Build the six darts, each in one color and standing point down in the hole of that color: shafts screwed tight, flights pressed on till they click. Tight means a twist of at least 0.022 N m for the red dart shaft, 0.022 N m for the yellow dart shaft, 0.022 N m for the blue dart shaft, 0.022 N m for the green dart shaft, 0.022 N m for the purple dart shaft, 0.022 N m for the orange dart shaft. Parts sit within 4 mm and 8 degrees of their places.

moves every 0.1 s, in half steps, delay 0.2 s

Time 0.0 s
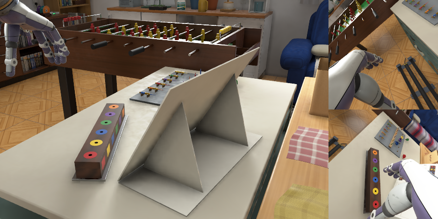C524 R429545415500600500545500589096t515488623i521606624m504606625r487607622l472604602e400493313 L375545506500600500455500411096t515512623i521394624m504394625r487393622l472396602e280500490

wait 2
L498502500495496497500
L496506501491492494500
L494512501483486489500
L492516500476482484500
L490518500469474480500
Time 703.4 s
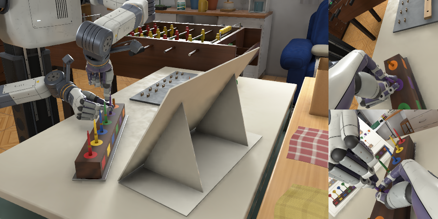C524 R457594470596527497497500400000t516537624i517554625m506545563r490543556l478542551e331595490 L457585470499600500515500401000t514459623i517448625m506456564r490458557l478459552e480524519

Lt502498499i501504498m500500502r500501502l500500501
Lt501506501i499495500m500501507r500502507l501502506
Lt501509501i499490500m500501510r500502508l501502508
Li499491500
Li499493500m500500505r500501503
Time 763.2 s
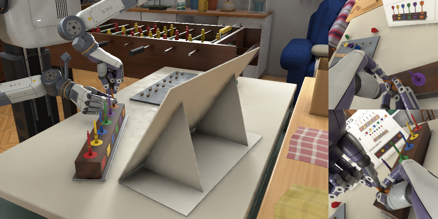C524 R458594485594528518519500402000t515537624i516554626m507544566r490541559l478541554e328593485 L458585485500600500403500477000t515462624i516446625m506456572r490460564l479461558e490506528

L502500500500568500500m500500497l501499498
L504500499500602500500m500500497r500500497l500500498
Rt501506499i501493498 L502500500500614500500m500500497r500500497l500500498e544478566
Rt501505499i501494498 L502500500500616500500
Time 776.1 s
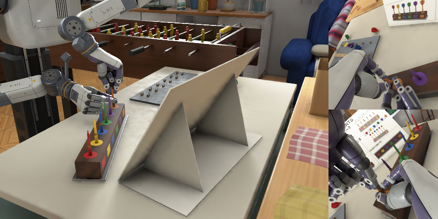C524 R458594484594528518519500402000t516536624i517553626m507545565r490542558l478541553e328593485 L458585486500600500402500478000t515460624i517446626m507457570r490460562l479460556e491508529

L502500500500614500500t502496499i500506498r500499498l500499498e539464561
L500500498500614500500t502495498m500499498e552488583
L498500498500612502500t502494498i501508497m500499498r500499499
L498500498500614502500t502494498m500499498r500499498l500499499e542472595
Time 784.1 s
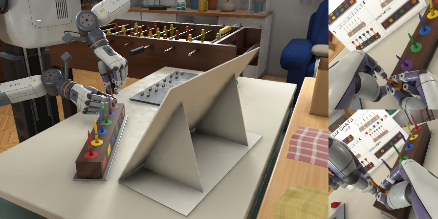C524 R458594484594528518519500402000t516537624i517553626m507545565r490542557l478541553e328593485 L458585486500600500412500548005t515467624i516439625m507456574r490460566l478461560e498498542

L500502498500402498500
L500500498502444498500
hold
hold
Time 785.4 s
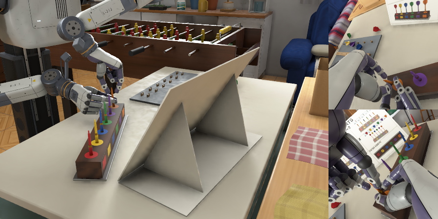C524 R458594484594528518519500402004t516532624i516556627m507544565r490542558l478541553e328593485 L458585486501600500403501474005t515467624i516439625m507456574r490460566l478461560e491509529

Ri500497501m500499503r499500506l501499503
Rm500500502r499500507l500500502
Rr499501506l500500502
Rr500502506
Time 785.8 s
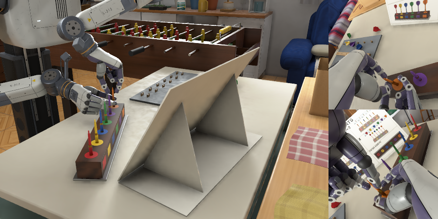C524 R457594485594528518519500402010t515529624i515565625m507543572r491539563l479539557e328593485 L458585486501600500403501474005t515467624i516439625m507456574r490460566l478461560e491509529

Rr500503506l500500501
Rm500500501
hold
Rl500500501
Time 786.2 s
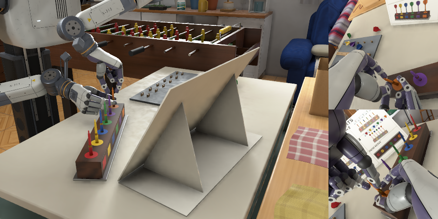C524 R457594485594528518518500402008t515530624i515563626m507543573r490539568l479539559e328593485 L457585486501600500403501474005t515467624i516439625m507456574r490460566l478461560e491509529

hold
R504504497r500502501
R500502498
R498502498r500502500
Rr500501498
hold
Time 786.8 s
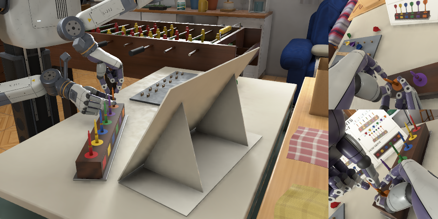C524 R457594485594528518518500402008t515530624i515563626m507543574r490541570l478539560e327593485 L458585486501600500403501474005t515467624i516439625m507456574r490460566l478461560e491509529

Rr500500497
Rt500503500i500496500
Rt500505500i500494500r500499498
hold
Rt500504500i501494500r500499499
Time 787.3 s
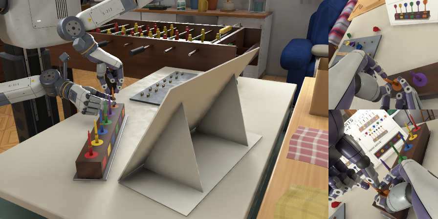C524 R457594485594527519519500402008t515531624i515563626m507543574r490542567l478539560e327593485 L458585486501600500403501474005t515467624i516439625m507456574r490460566l478461560e491509529

Rt500504500i501494500
Rt500504500i501494500
Rt500502499i500496498
Rt501506498i501493497m500500498r500500498l501501498
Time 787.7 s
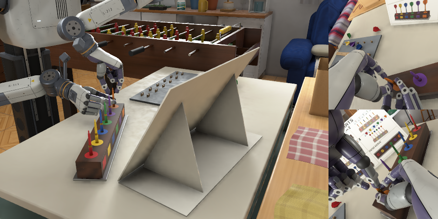C524 R457594485594527519519500402000t515535625i516556626m507543574r490541566l478539560e327593485 L458585486501600500403501474005t515467624i516439625m507456574r490460566l478461560e491509529

Rt501511496i502490495m500500497r500500497
Rl501501497
Rm500500497r500500497l501500497
Ri501490497m500500497r500500497
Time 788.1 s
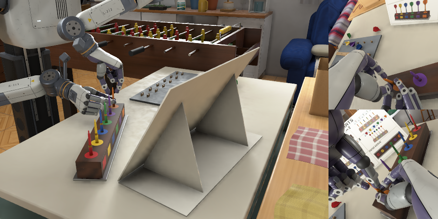C524 R457594485594527519519500402000t515536624i516554625m507543573r490541565l479539558e327593485 L458585486501600500403501474005t515467624i516439625m507456574r490460566l478461560e491509529

Rm500500497l500500498
Rm500500497r500500497l500500498
hold
Rm500500497r500500497l500501498
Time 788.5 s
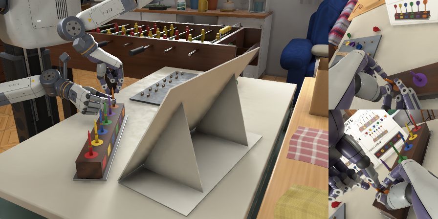C524 R457594485594527519519500402000t515536624i516554626m507543569r490541561l479539555e327593485 L458585486501600500403501474005t515467624i516439625m507456574r490460566l478461560e491509529

L504500497
Rm500500497r500501497l500501498 L505500495
L505500495
hold
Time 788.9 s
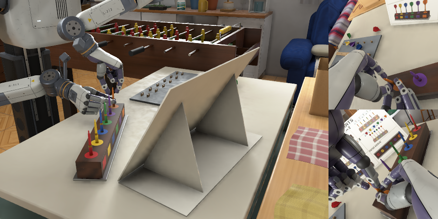C524 R457594485594527519519500402000t515536624i516554626m507543566r490541558l479540553e327593485 L458585486501600500403501474005t515467624i516439625m507456574r490460566l478461560e491509529

Rm500501498r499501499l500501499
hold
hold
hold
hold
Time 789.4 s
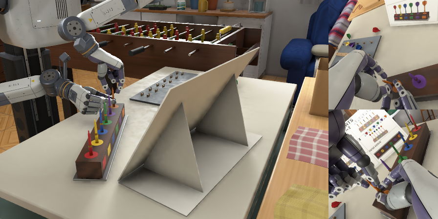C524 R457594485594527519519500402000t515536624i516554626m507545563r490542556l478542551e327593485 L459585485501600500403501474005t515467624i516439625m507456574r490460566l478461560e491509529

L498500500
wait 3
Rt502512496i502489496r500501500 Lt500496500i500504500
hold
Lt500496500i501505500
Lt500496500i501505500
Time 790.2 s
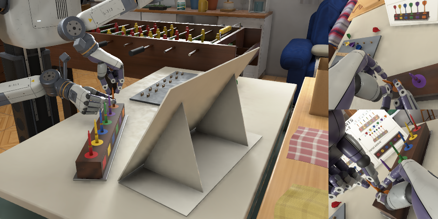C524 R457594485594527519519500402000t515536624i516554626m507545563r490542556l478542551e327593485 L458585485501600500403501474003t515466624i516441625m507456574r490460566l478461560e491509529

Lt500496500i501505500
Lt500498500i501505500
Lt500497499i500504499
Lt501492497i501508497m500500498r500500498l501499498
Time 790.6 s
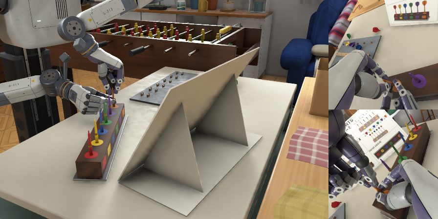C524 R457594485594527519519500402000t515537624i516554626m507545563r490543556l478542551e327593485 L458585485501600500403501474000t515462625i516445626m507456574r490460566l478461560e491509529

Lt501488495i501511495m500500497r500500497
Li502510495m500500497l501499497
Lt501487496i502512496m500500497r500500497l501500497
Li502512496m500500497r500500497
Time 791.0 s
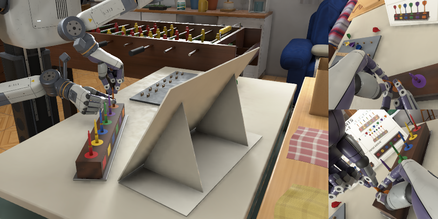C524 R457594485594527519519500402000t515537624i516554626m507545563r490543556l478542551e327593485 L458585485501600500403501474000t515462624i516446625m507456572r490460564l479460558e491509529

Lt501488497m500500497l500500498
Lm500500497r500500497l500500498
L500500500498510500500
L500500500500534500500m500500497r500499497l500499498
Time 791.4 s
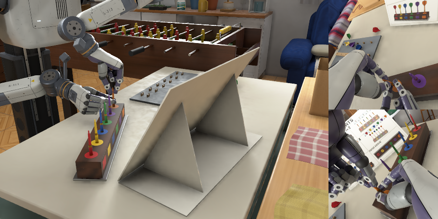C524 R457594485594527519519500402000t515537624i516554626m507545563r490543556l478542551e327593485 L458585485501600500403501474000t515461624i516446626m507456568r490460561l479460555e491509529

L500500502500554500500
L502500502500562500500e515470523
L502500500500556500500m500499498r500499498l500499498
L500500500500532500500
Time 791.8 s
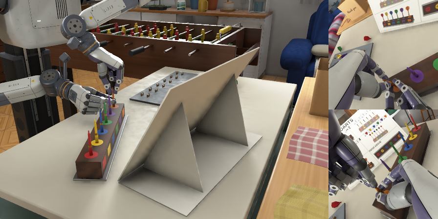C524 R457594485594527519519500402000t515537624i516554626m507545563r490543556l478542551e327593485 L458585485501600500400501501000t515461625i516446626m507456565r490459558l478459553e492506531

hold
Lm500500499r500499499
hold
L500500500500518500500
L502500498500560502500
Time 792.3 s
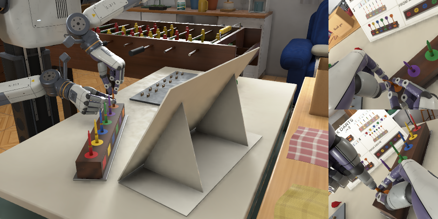C524 R457594485594527519519500402000t515537624i516554626m507545563r490543556l478542551e327592485 L458585485501600500402501521000t515461625i516446626m507455563r490458556l478459551e494503534

L502500500500596502500e546492576
L502500502500610500500
L500500502500616500500
R500500500 L500500500500616500500e531460592
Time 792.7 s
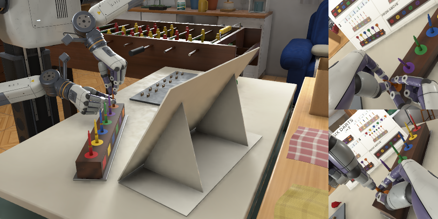C524 R457594484594527519519501402000t515537624i516554626m507545563r490543556l478542551e327592485 L458585485500600500416500554000t515461625i516446626m507455563r490458556l478459551e499501542

L500500498500614502500
L500500500500608502500e496436542
L500500500498598502500
L500498498498570502500e463422477
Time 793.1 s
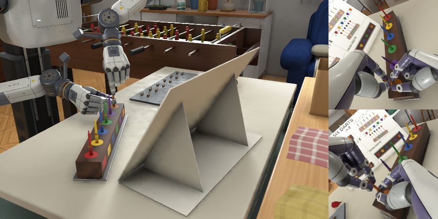C524 R457594485594527519519500402000t515537624i516554626m507545563r490543556l478542551e327592485 L458585485501600501482499598000t515461625i516446626m507455563r490458556l478459551e505494559

L502498498498542502500
L502500498500528500500
L502500500500524500500
L502500498500522500500
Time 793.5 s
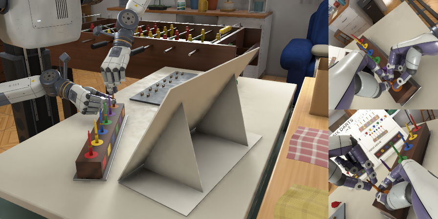C524 R457594484594527519519500402000t515537624i516554626m507545563r490543556l478542551e327593485 L458585485501600500534500594000t515461625i516446626m507455563r490458556l478459551e500480557

L500500498500522500500
L498498498500524502500e487488484
L500500500500524502500
L503502504502526500500e509510502
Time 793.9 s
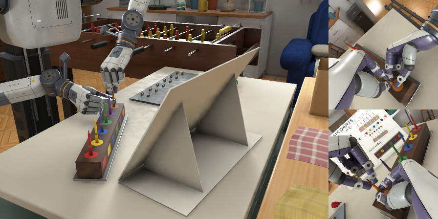C524 R457594484594527518519500402000t515537624i516554626m507545563r490543556l478542551e327593485 L458585485501600500549500587000t515461625i516446626m507455563r490458556l478459551e493473551

L503502504502542500500
L498500498500574500500
L495500497500602500500e521558485
L496500499500614500500e532588485
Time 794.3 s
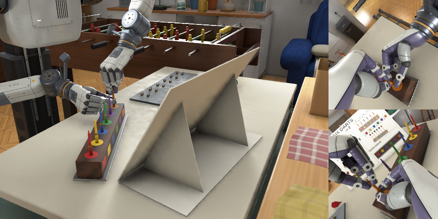C524 R457594485594527519519500402000t515537624i516554626m507545563r490543556l478542551e327593485 L458585485500600500566500575000t515461625i516446626m507455563r490458556l478459551e494474550

L502502502502614500500e526598476
L502500502502614500500e510598461
L500500500500616500500e496596450
L498500500500614500500
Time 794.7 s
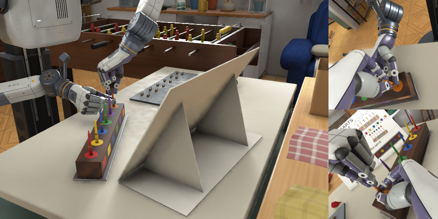C524 R457594485594528519519500402000t515537624i516554626m507545563r490543556l478542551e327593485 L458585485501600500600499508000t516461625i516446626m507455563r490458556l478459551e499489547

L498500500502616500500
L496500499502616500500
L496500501502616500500t497488495r499499500
L496500503502616500500e464518456
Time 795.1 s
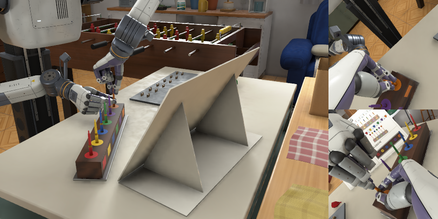C524 R457594485594527518519500402000t516536624i516554626m507545563r490543556l478542551e327593485 L458585485501600499574499432000t518461625i516446626m507455563r490458556l478459551e495502535

L498500502502616500500e485544479
L496500501502614500500e496558489
L496500501500616500500t501490497e496534493
Re503502495 L494500501500616500500e498506498
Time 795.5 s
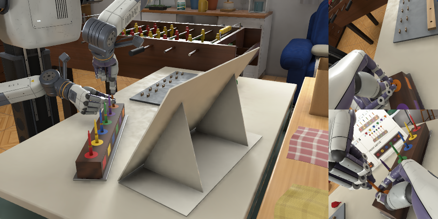C524 R457594485594527519519500402000t516536624i516554626m507545563r490543556l478542551e327593485 L458585485501600500511500401000t516460624i517448625m507455563r490457556l478459551e488506526

L494500501500614500500
L496500501502616500500e501452506
L498500502502616500500i501508497
L499502504502616500500
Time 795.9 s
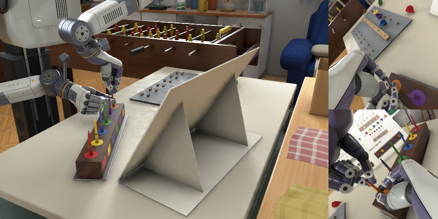C524 R457594485594527519519501402000t515535624i517553625m507545563r490543556l478542551e327593485 L458585485501600499428500431000t516459624i517451624m507455563r490457556l478459551e488509526

L499502504502594502500t500490496
L499500506502552502500
L499502506500516502500
L497502505
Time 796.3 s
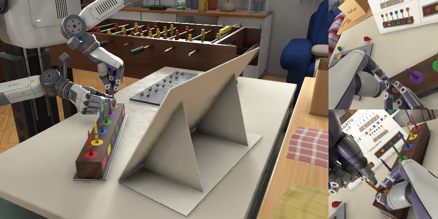C524 R457594485594527519519500402000t515535624i517553625m507545563r490543556l478542551e327593485 L459585485501600500400501501000t517458624i517451624m507455563r490457556l478459551e490500530

Li502509496
Lt498491497i501508497
Lt498498499i501501499m500501504r500500502l500500502
Lt497505500i499493500m500501506r500502507l501502507
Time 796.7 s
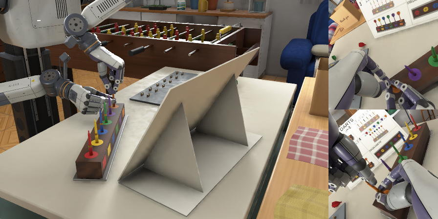C524 R457594485594527519519500402000t515535624i517553625m507545563r490543556l478542551e327593485 L459585485501600499400501509000t518458624i517450625m507455563r490457556l478459551e491499531

Lt497509501i499490501m500502509r500502506l501502505
Lt497510501i498490501m499501508l500501503
Lt497508501m500501504r500500502l500500502
Lt499503500m500500502r500500502
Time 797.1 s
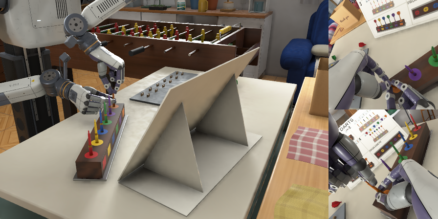C524 R457594485594527519519500402000t515535624i517553625m507545563r490543556l478542551e327593485 L459585485501600500400501509000t517462624i517445625m507456569r490459562l479460556e491499531

Lt500499500m500499501
Lr500500502l501500502e493488495
Le481464490
Le468444484
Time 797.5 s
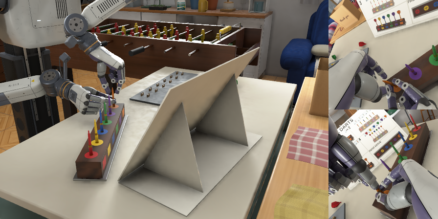C524 R457594484594527519519500402000t515536624i517553625m507545563r490543556l478542551e327593484 L458585485500600500400500508005t515468624i516440625m507457574r490459564l478460558e491499531

Lr500501501e459436482
L500500500500496500500e455438481
L502500500500458500500e455464472
L500500500500416500500
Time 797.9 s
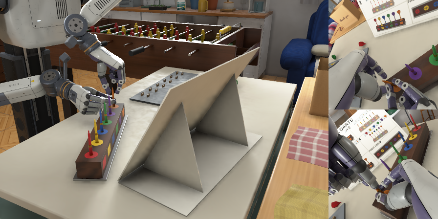C524 R457594485594527519519500402000t515536624i517553625m507545563r490543556l478542551e327593485 L458585485500600500400500508004t515467625i515439625m506456574r490459566l479461559e485489528

L498500498500390500500
L498500498500384502500e494540479
L498500500500384502500
L500500500500384500500
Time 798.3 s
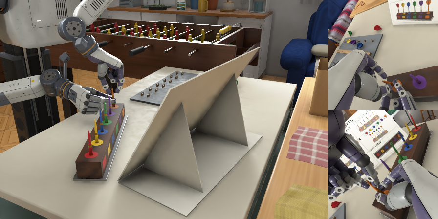C524 R457594485594527519519500402000t515536624i517553625m507545563r490543556l478542551e327593485 L458585485501600499408500460004t515467625i515439625m506456574r490460566l479461560e479488522

L500500500500386500500
L500500500500386500500
Rt502513496 L500500500500386502500
L500502500500386502500e540518535
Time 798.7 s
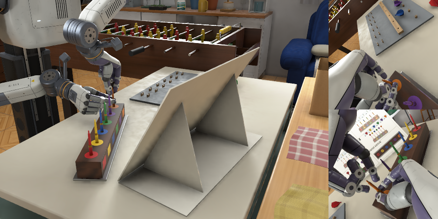C524 R457594485594527519519500402000t515536624i517553625m507545563r490543556l478542551e327593485 L458585485501600499469500405004t515467625i515439625m506456574r490460566l479461560e481496521

L502502500498386500500
L502500500498386500500
L502500500498384500500
L502500500498384500500
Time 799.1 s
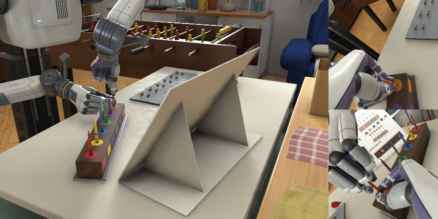C524 R457594485594527519519500402000t516536624i516554626m507545563r490543556l478542551e327593484 L458585485501600500547500412004t515467625i515439625m506456574r490460566l479461560e489500528

L502500500498384500500e548478582
L500500500498384500500
L500500502498386500500
L500500502498386500500
